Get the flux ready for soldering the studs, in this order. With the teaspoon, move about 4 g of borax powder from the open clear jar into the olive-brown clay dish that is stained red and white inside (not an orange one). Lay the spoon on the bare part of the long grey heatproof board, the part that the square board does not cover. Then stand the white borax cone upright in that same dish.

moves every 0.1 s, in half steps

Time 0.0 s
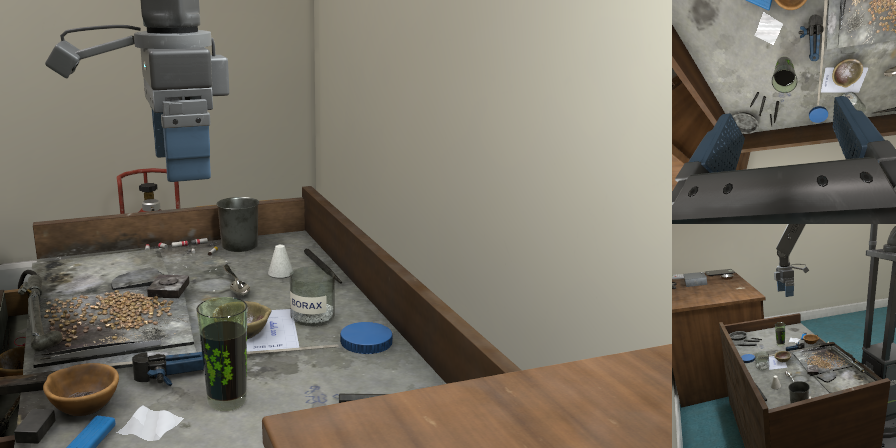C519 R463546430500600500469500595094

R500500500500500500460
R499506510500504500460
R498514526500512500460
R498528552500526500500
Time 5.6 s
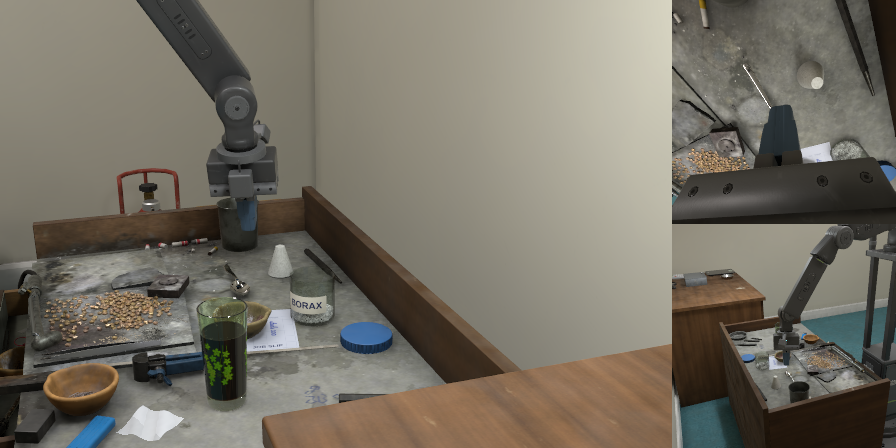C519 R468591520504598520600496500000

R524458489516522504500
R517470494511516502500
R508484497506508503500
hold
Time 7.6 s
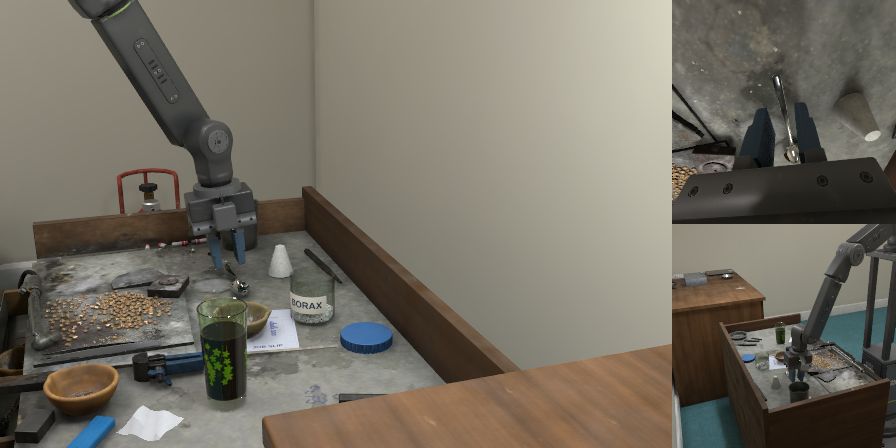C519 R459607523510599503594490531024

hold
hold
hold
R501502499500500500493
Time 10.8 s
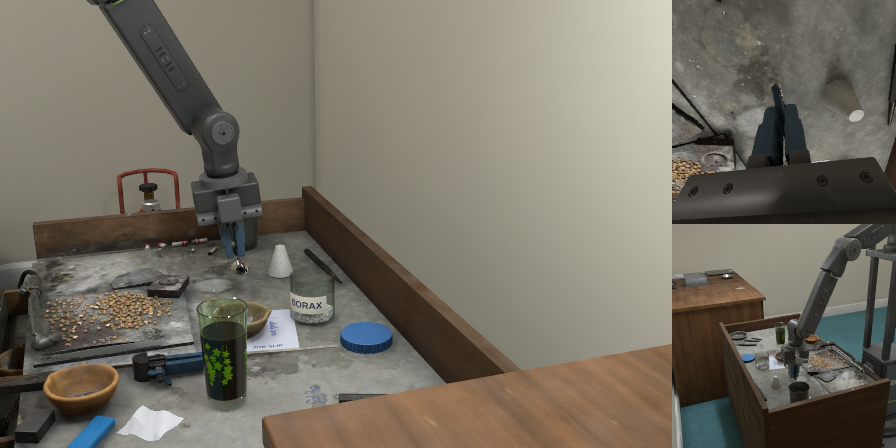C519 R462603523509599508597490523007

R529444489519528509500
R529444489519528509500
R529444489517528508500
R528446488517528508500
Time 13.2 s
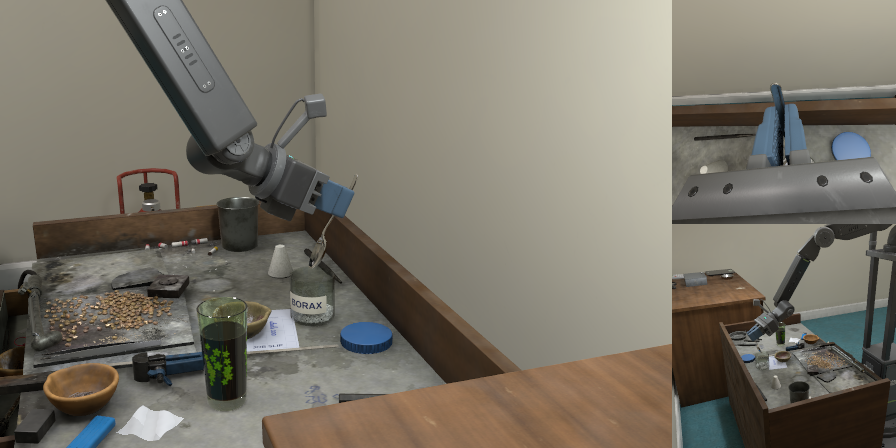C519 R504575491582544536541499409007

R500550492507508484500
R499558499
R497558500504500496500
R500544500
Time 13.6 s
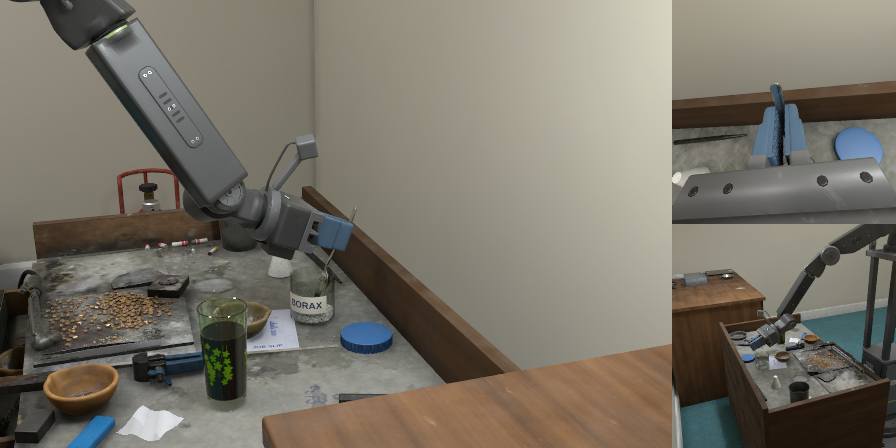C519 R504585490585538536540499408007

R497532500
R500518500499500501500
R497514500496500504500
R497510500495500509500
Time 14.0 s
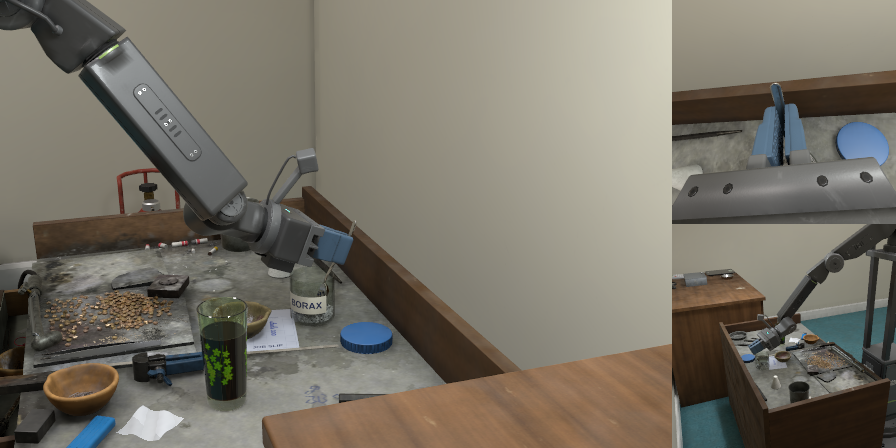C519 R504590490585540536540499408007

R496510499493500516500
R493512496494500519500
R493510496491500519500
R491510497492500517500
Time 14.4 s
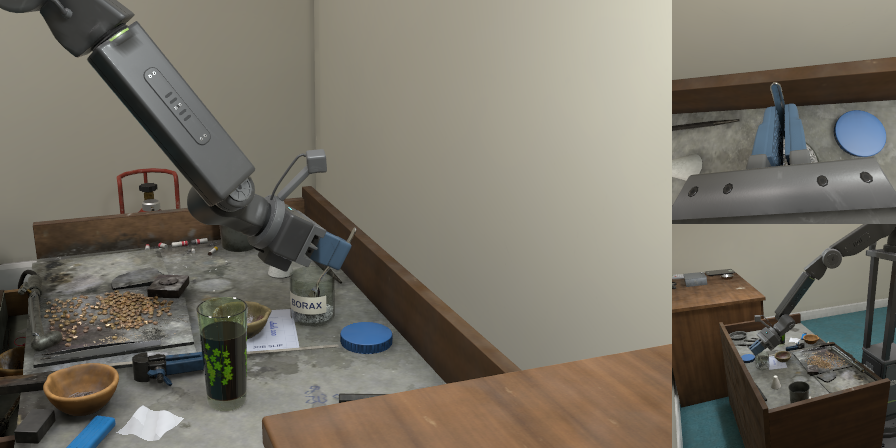C519 R503591489580550534540499408007

R493508499493500516500
R497506500493500513500
R500504500495500512500
R503504503495500514500
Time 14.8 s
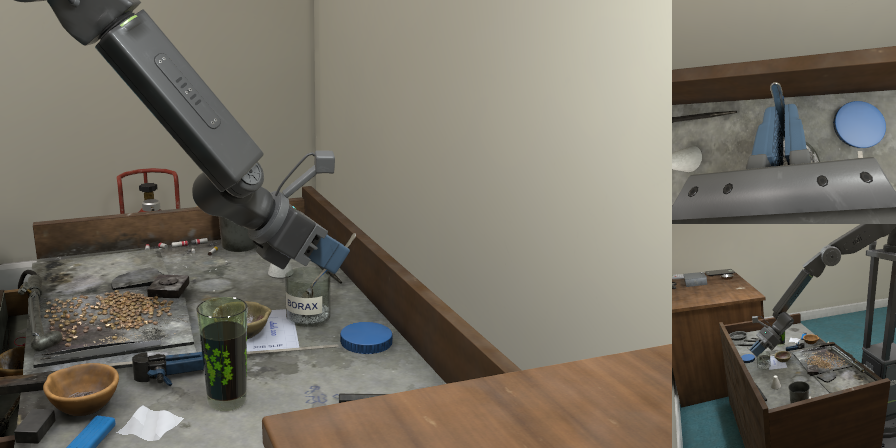C519 R502593489573561531540499408007

R507504504492500517500
R507504504492500517500
R509502503492500514500
R507502501493500513500
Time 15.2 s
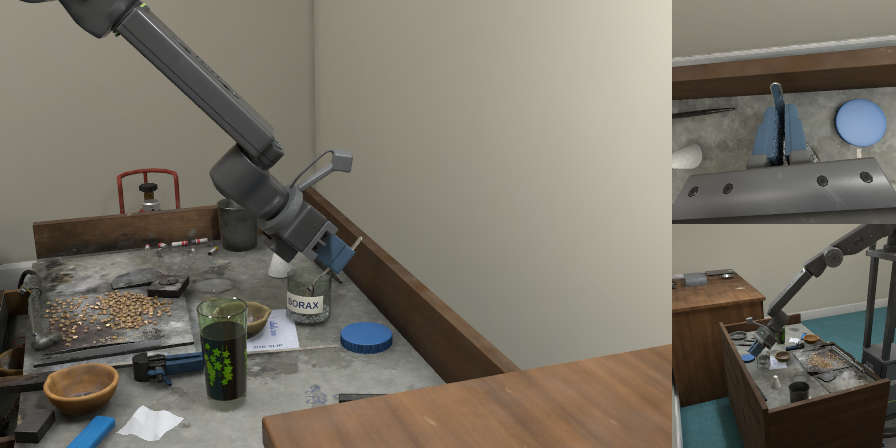C519 R503594490566570528541499409007

R509498503493502513500
R509496503493502516500
R510494504493500516500
R509494503492500514500
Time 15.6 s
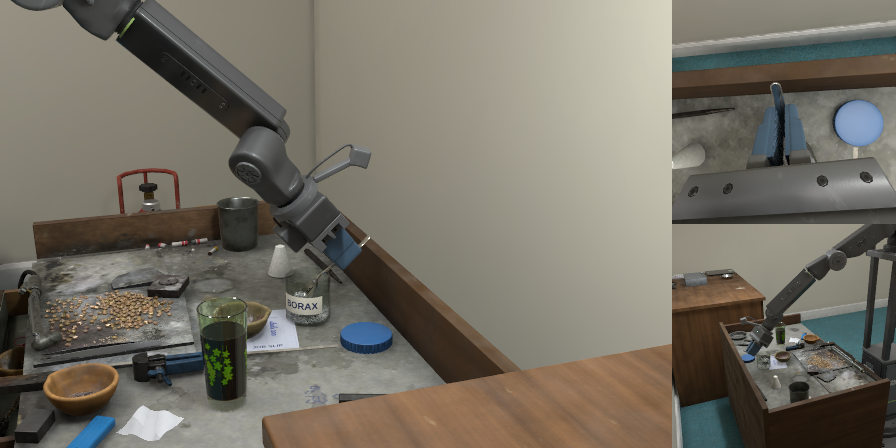C519 R505593491558578525541499409007

R507488504492500514500
R509478503493502513500
R507468501495502512500
R506464500496500507500
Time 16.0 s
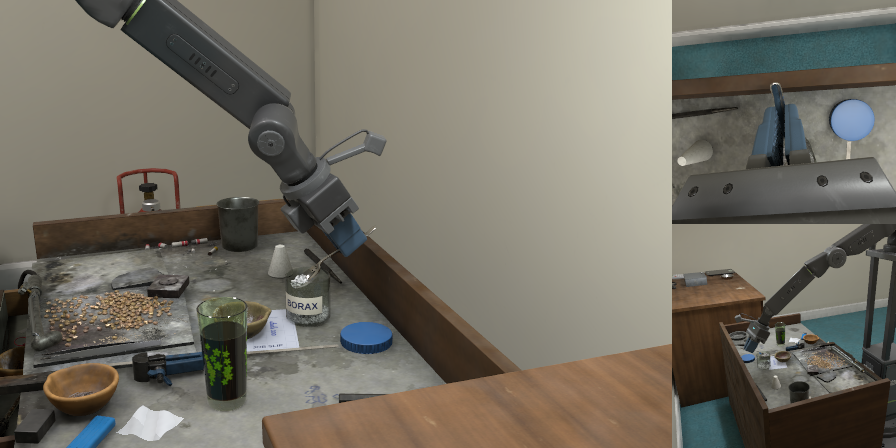C519 R506589491552583521540498408007

R498464496497500506500
R487472491
R477486481
R467502474501500499500
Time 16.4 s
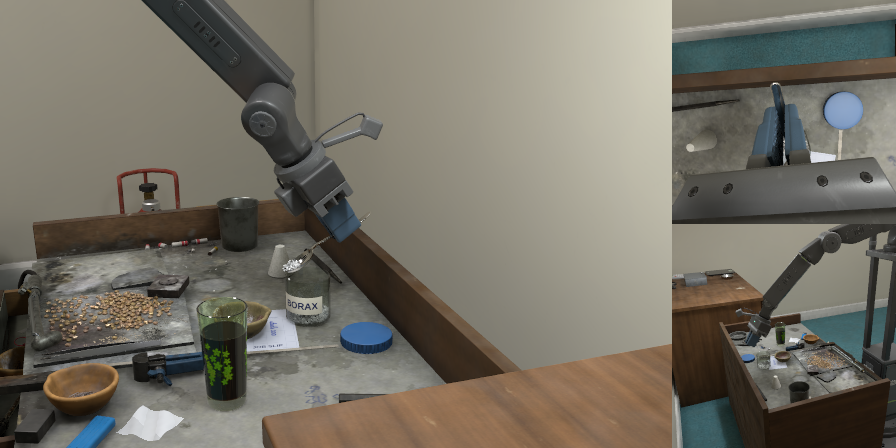C519 R504583489550584520540498408007

R462514470501500496500
R461520469503500494500
R461522472503498494500
R462522473503498494500
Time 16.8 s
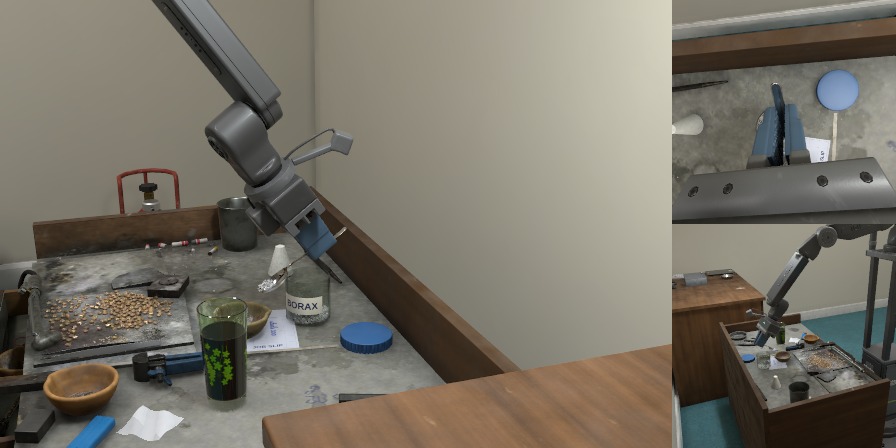C519 R495587483553582521540498408007

R465518479505498494500
R474512484507500490500
R480506487508500486500
R480502487508498480500
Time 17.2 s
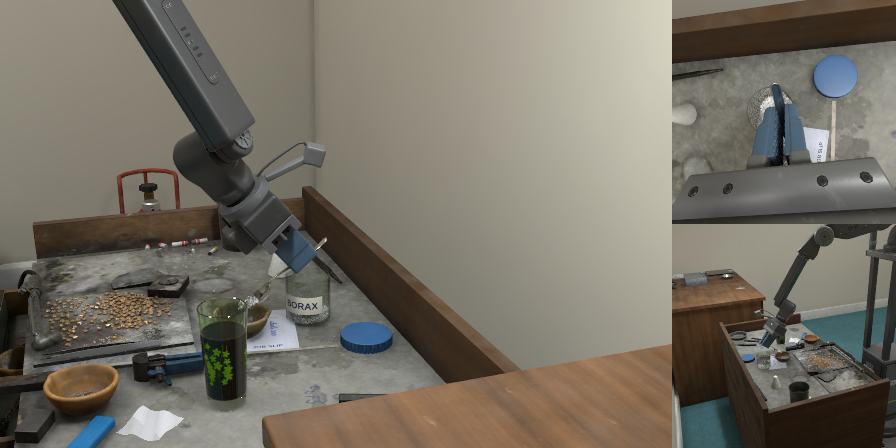C519 R490590479558578525540499408007

R478494488513498468500
R474486487517500458500
R471480484521502454500
R471478484521500451500
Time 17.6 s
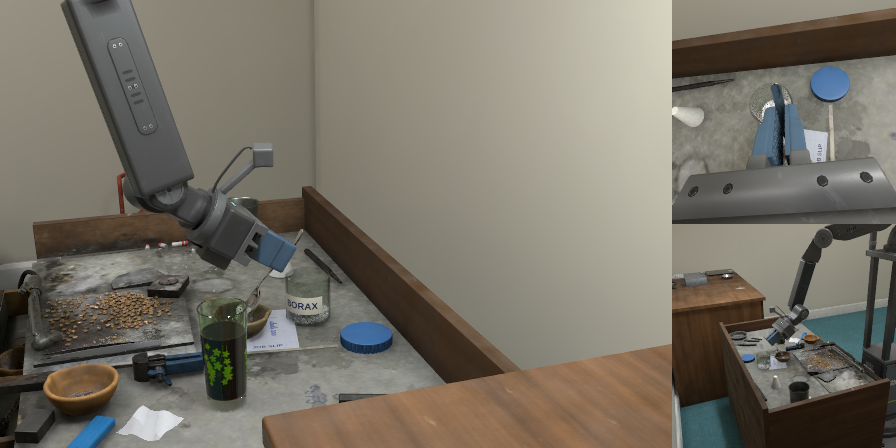C519 R484587476578552533539499408007

R468480484521500451500
R467482486521500454500
R471486490517500464500
R480492492510500474500
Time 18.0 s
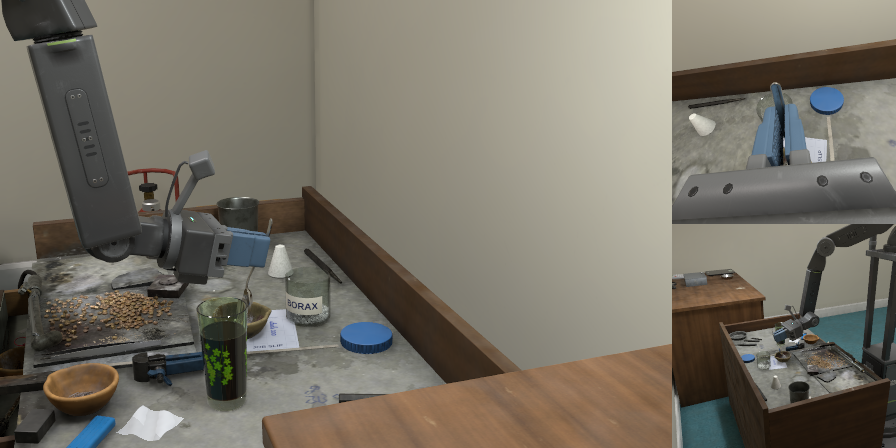C519 R478583473590523538539499408007

R490496496505500486500
hold
hold
hold
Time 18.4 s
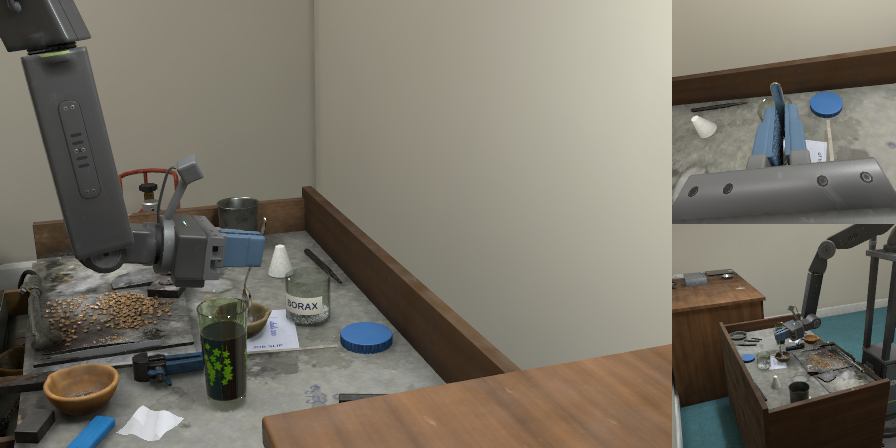C519 R477583473591519538539499408007

hold
hold
R506490503500500503500
R513478507497498506500
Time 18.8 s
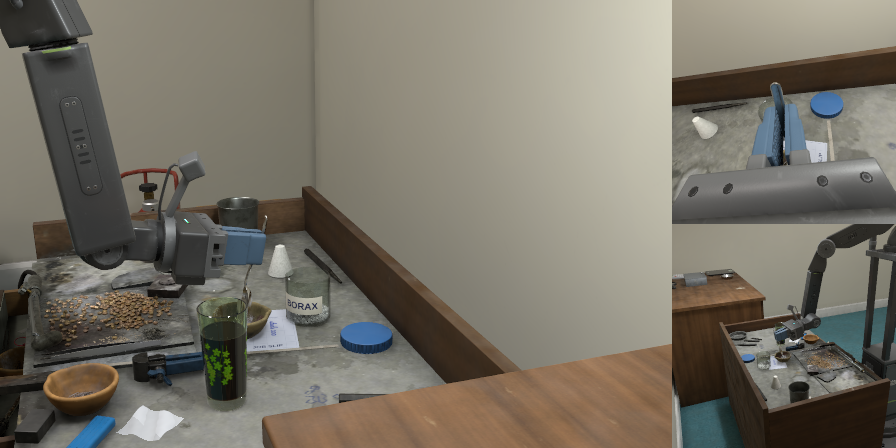C519 R478582473590520538539500408007

R523466513497498509500
R532460522496500510500
R542458534496500510500
R552462543496500510500
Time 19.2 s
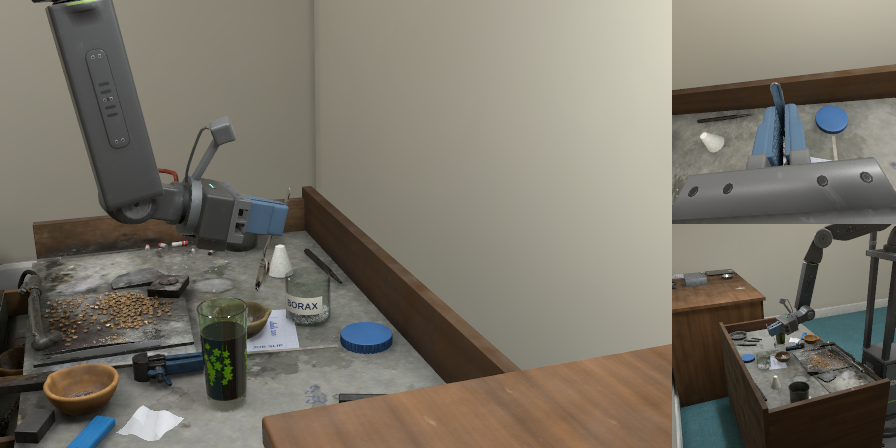C519 R484575477589526538540500408007

R558472546496500510500
R561482543495500509500
R559502536495500512500
R555522526495500512500
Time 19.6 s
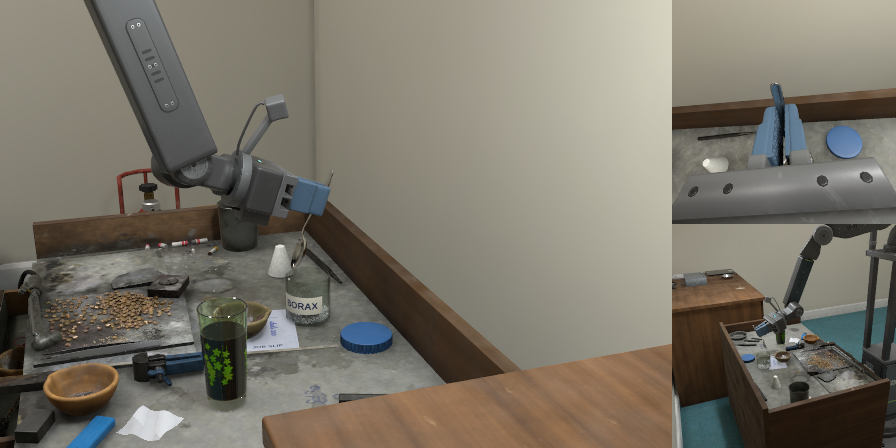C519 R498572487586535537540500408007

R539544514
R521558503
R508564497
R501560496501500499500
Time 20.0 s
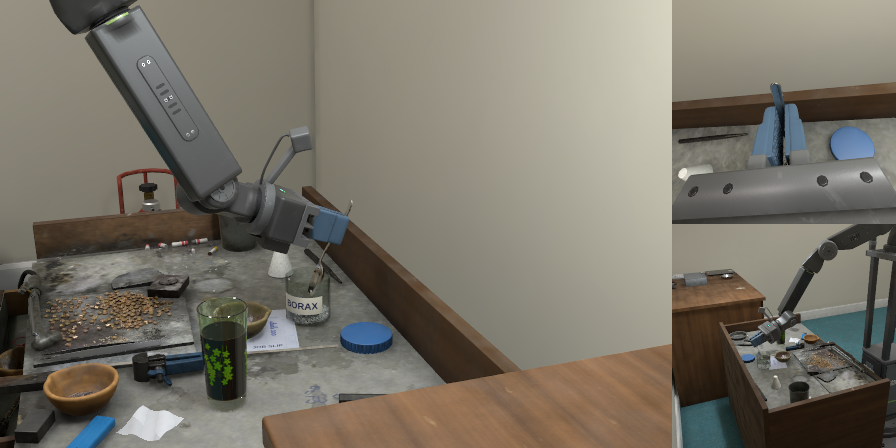C519 R502582488585537537540500408007

R498546496
R498532496
R498518496497500503500
R498512496496500507500
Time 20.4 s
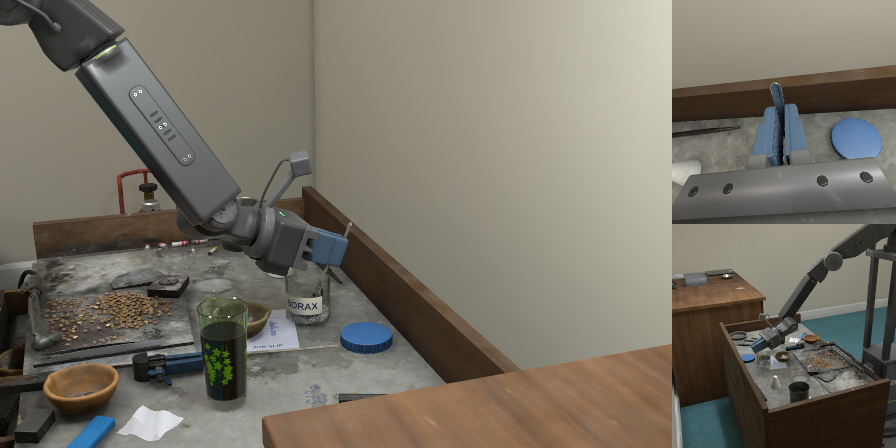C519 R502589487585538537540500408007

R500508497492500514500
R500510500489500523500
R499512504490500526500
R497512506490500526500
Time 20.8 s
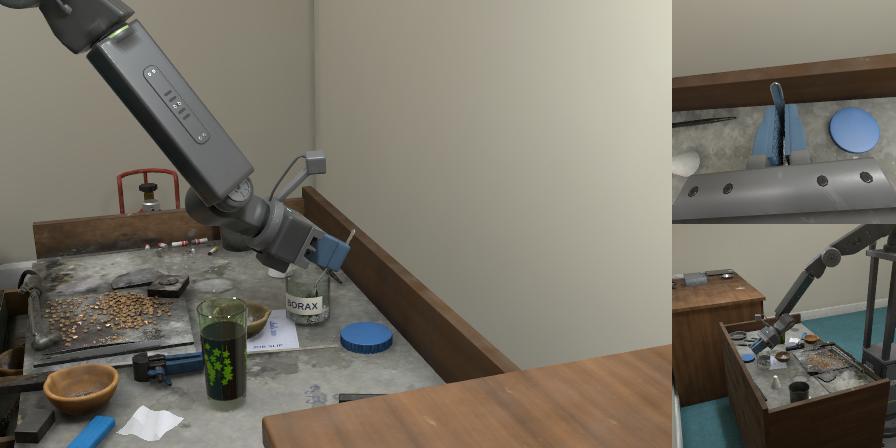C519 R502592488578553534540500408007

R497512506491500522500
R499508504492500517500
R499506504493500513500
R502502504495500512500
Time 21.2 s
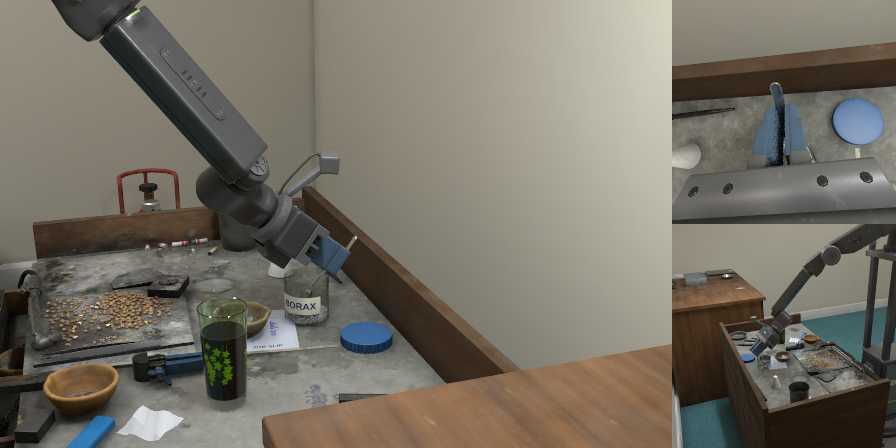C519 R502593488571563531540499408007

R504502504493500513500
R507500504492500514500
R507500504493500516500
R509498503493500516500
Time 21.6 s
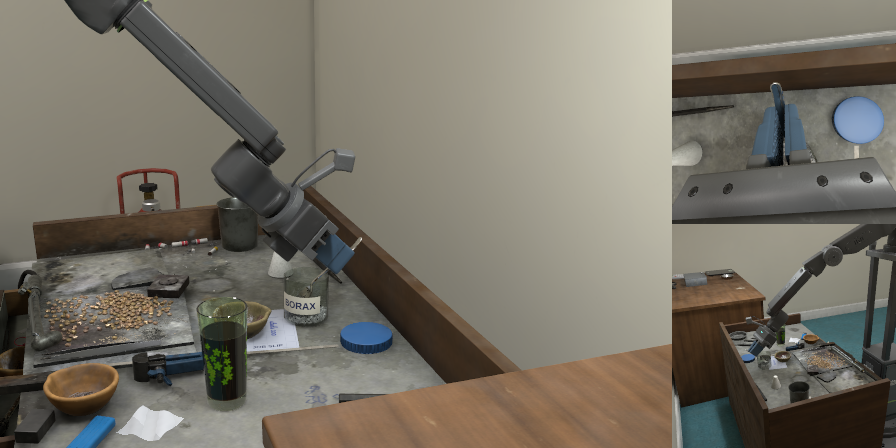C519 R503593489563572528541499409007

R509498503492500514500
R509496503492500514500
R507492504492502517500
R507484504492502517500
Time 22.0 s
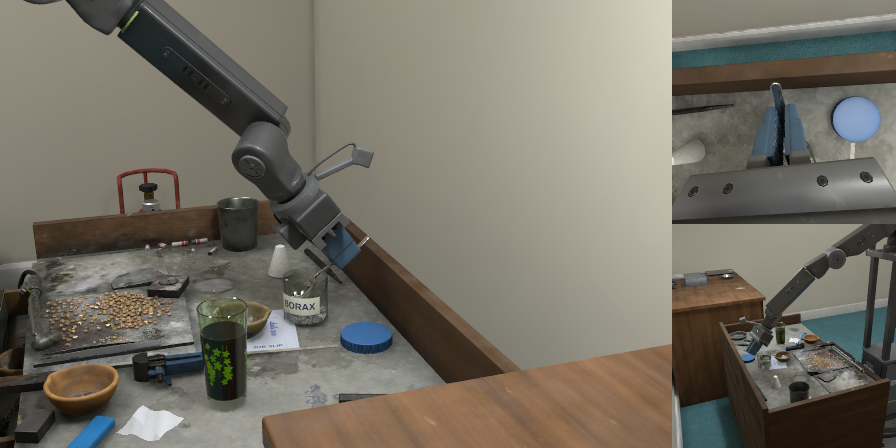C519 R504592490556579524541499409007

R506474505493502513500
R503466503495500509500
R500460503496500507500
R493466496497500506500
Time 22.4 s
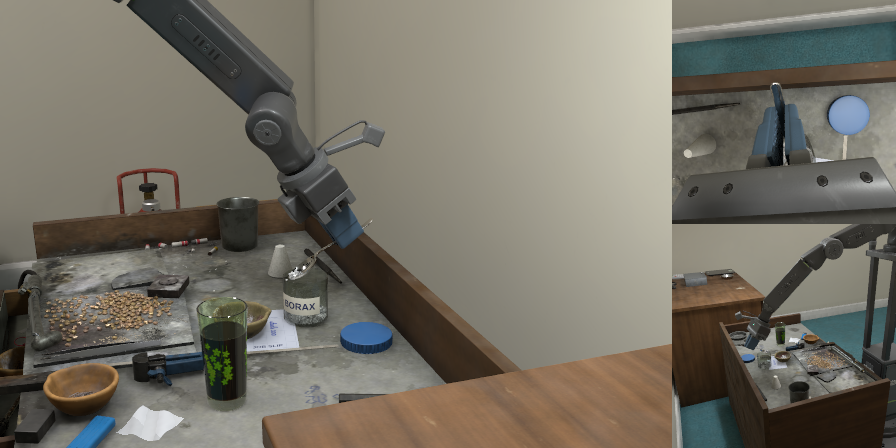C519 R505585491550584520541498409007

R481478488
R470494480500500500500
R462508479503500497500
R458518480504500496500
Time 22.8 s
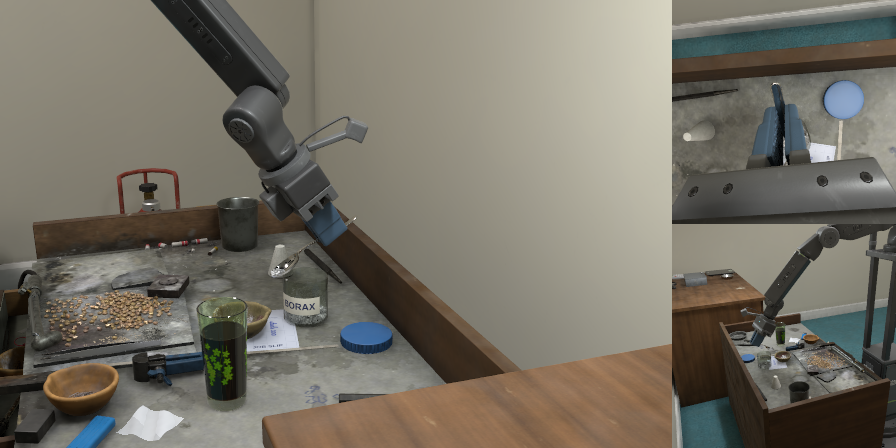C519 R499584487550584521540499408007

R460522482503500494500
R464522486503500494500
R466518490504498493500
R470512491505498491500
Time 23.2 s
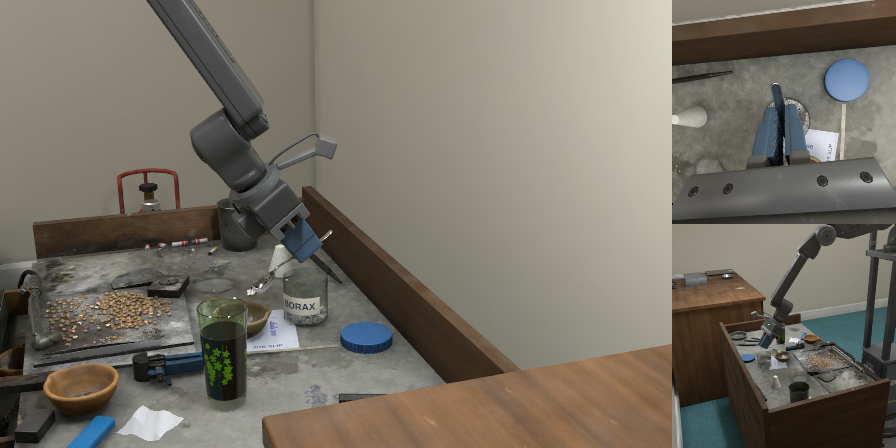C519 R492588485553581522540499408007

R478506491505498488500
R481504491507500487500
R478500491511500477500
R476492488516500465500
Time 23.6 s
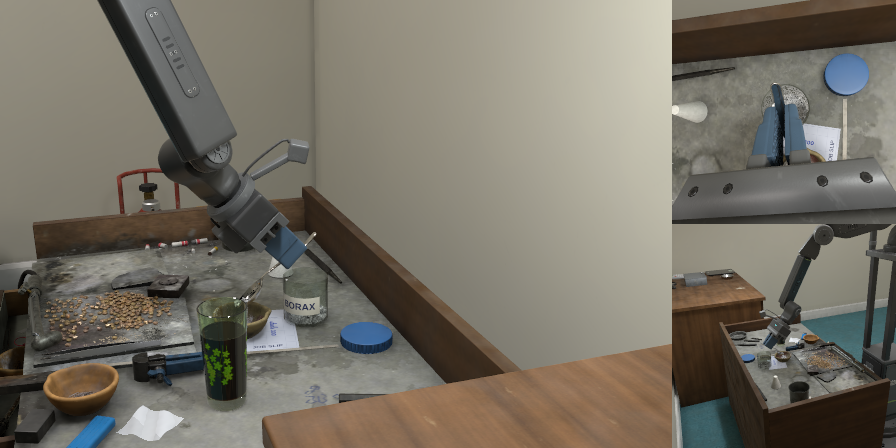C519 R486589482564571528540500408007

R473484485520500455500
R471478484521500451500
R467480483522500450500
R465480484522500450500
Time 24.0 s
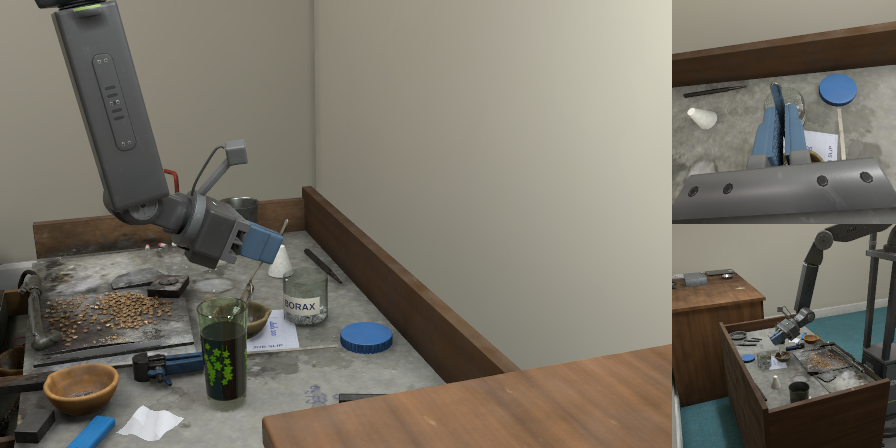C519 R480585479584541536540500408007

R466484487518500457500
R474488490514500467500
R486494495509500481500
hold
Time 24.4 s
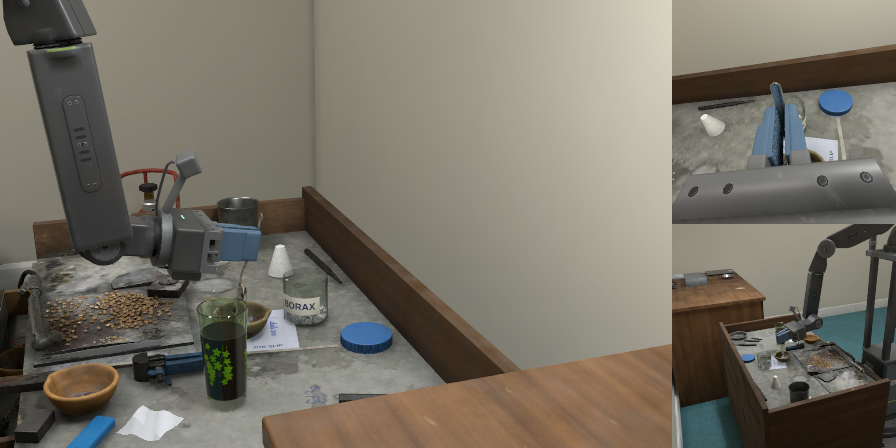C519 R475583477590520538539500408007

R500498500501500499500
hold
R500500500
R501498501
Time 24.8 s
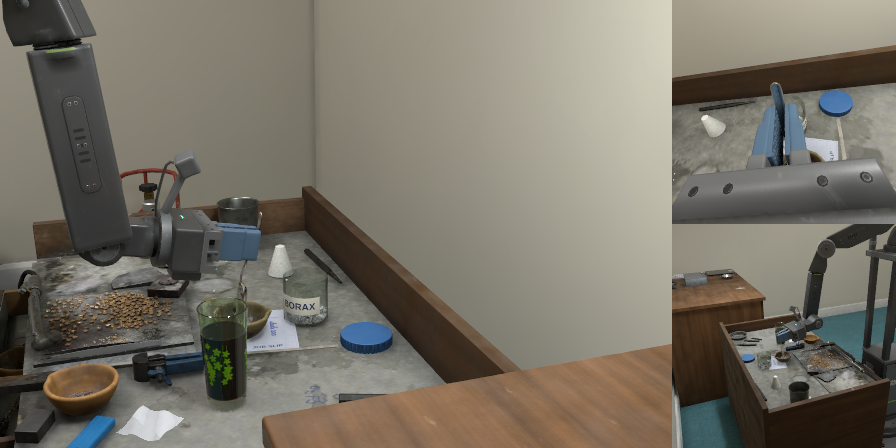C519 R475583477590519538539500408007

R507488504497500503500
R517474508497500506500
R530462515496500507500
R545456520495498509500
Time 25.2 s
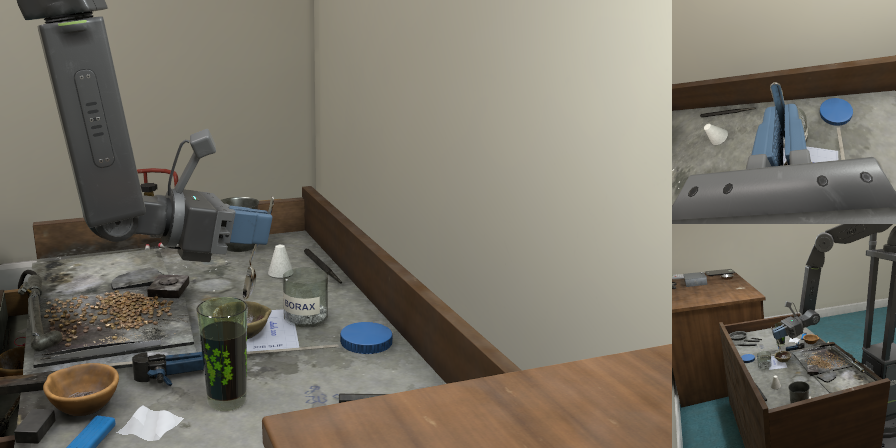C519 R480577479589524538539499408007

R559458525495500512500
R567464527495500512500
R566478532496500510500
R562494533497500509500
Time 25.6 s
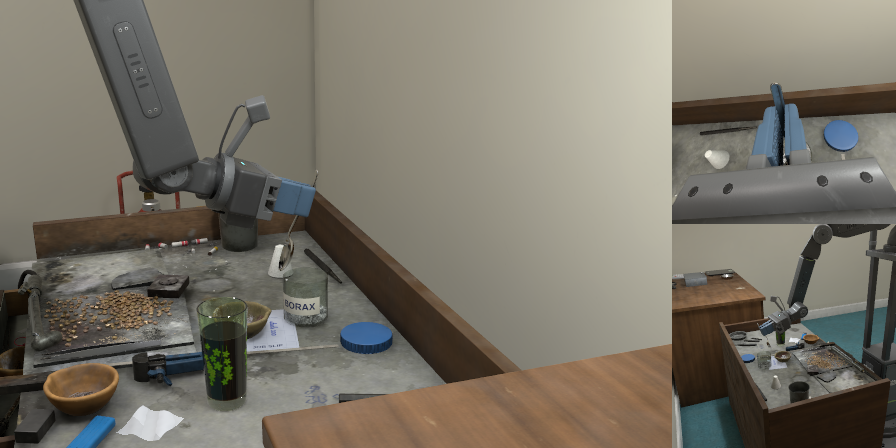C519 R493571485587532537540499408007

R549514532496500507500
R534532529
R515550519
R505558510501500499500
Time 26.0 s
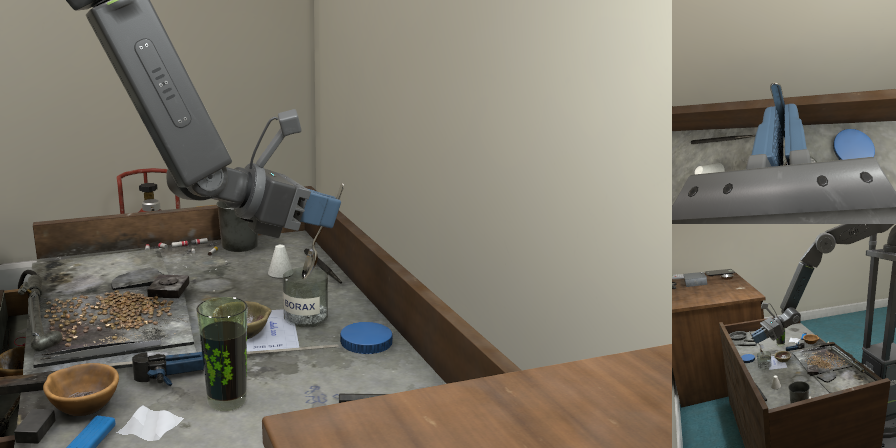C519 R500577490586535537540499408007

R499558504503500497500
R497552503
R496538502500500497500
R497526500499500499500
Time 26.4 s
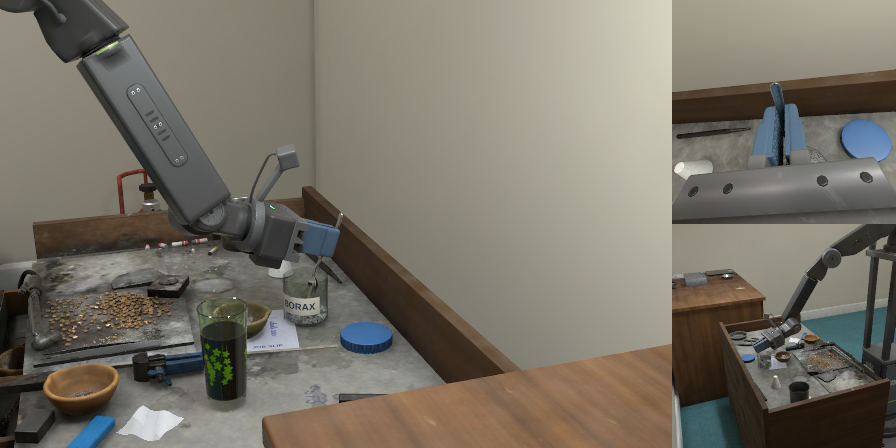C519 R499588491587533537540499408007

R499516501499500504500
R499510501496500510500
R499508501492500517500
R501510501489500523500
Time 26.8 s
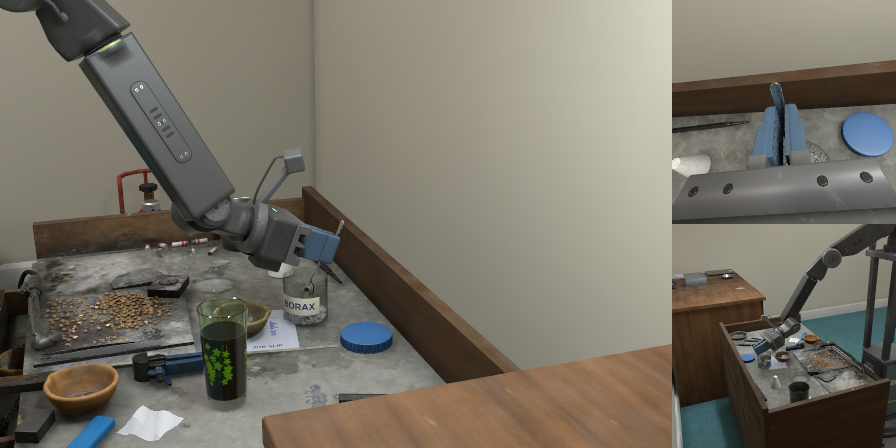C519 R499590491584539536540499408007

R501512499490500526500
R503512497488500524500
R501512496489500523500
R501508496491500519500
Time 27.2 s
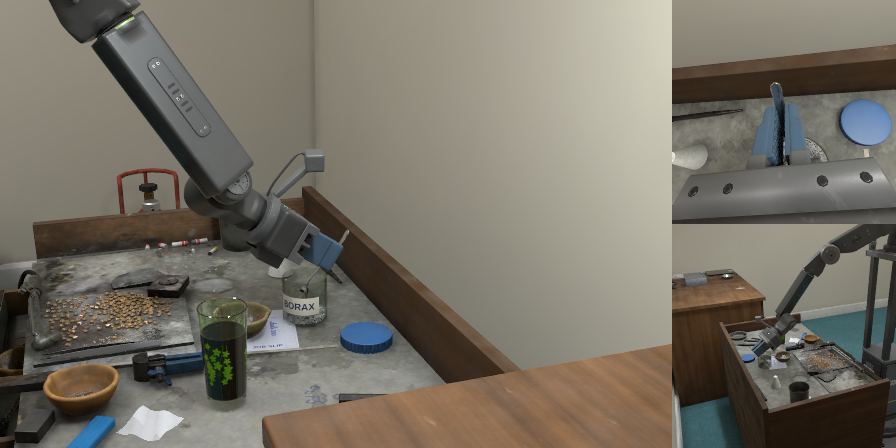C519 R500592491576556533540499408007

R501506496492500514500
R501504499495500512500
R504504501495500514500
R507502504493500516500
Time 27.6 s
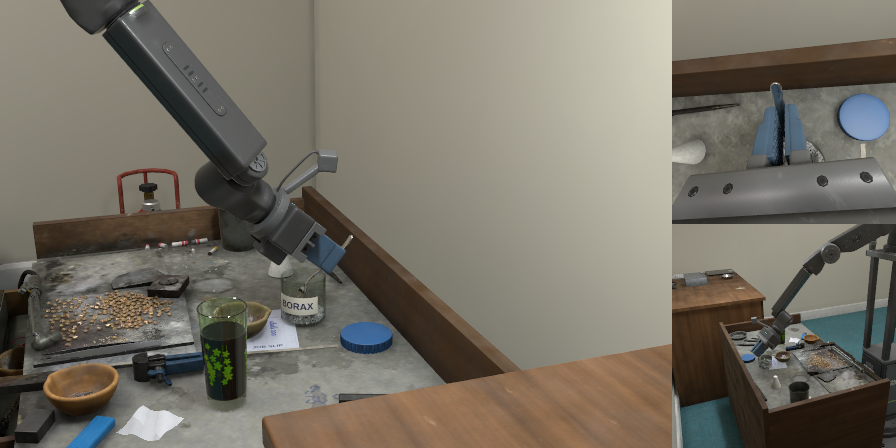C519 R500593490570565530540499409007

R509500503492500514500
R507500501493502513500
R507498501493502513500
R507496501493500513500
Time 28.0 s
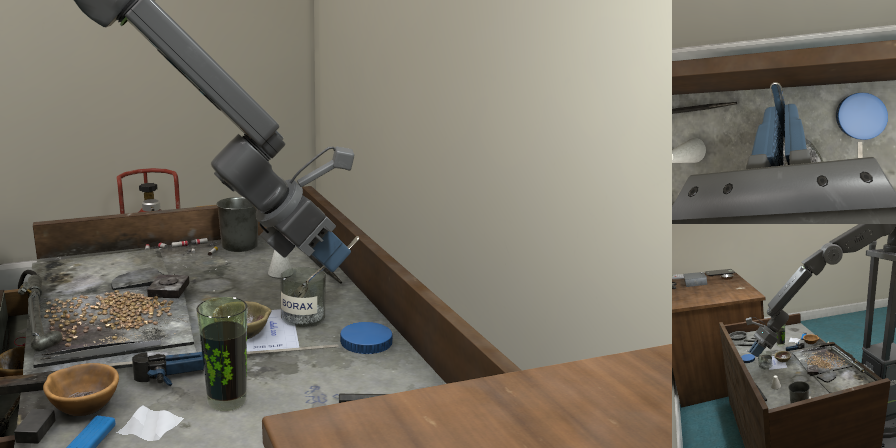C519 R501593491563573526540498409007

R509494503495500514500
R509494503495502514500
R507488501493502513500
R507480501493500513500
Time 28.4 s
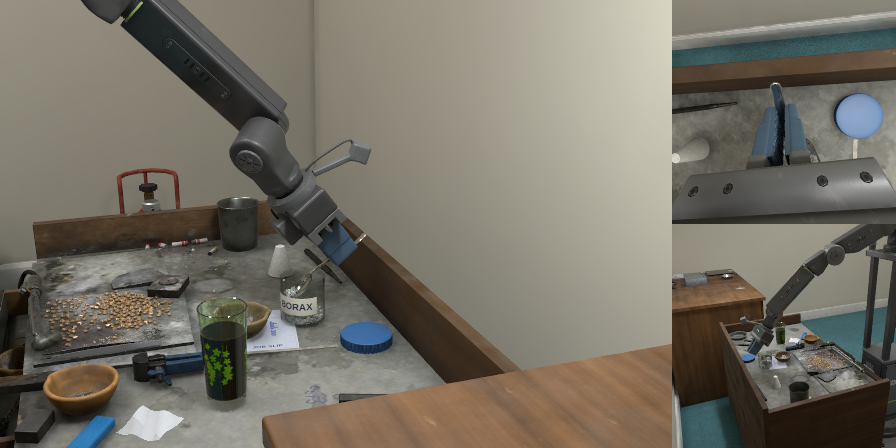C519 R503591491554581523540498409007

R506470500495500512500
R504464498495500509500
R498464493497500506500
R491470486499500504500
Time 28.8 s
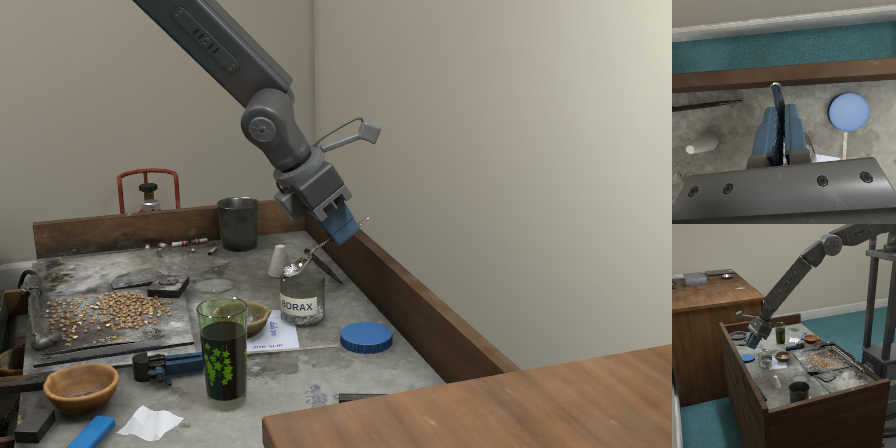C519 R504584491550584521541498409007

R481486477
R471502473500500497500
R468516470503500494500
R471520470504500493500
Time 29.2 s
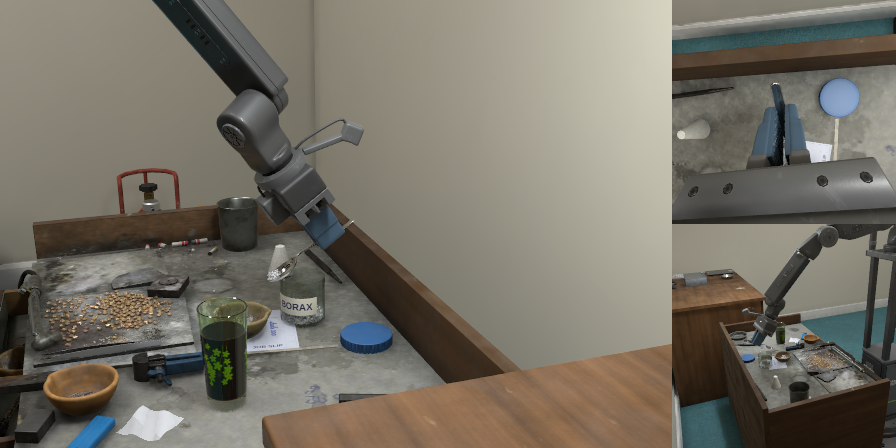C519 R499584486551583521540498409007

R472522477505500491500
R477514484507500490500
R483506489505498488500
R488502489507498487500
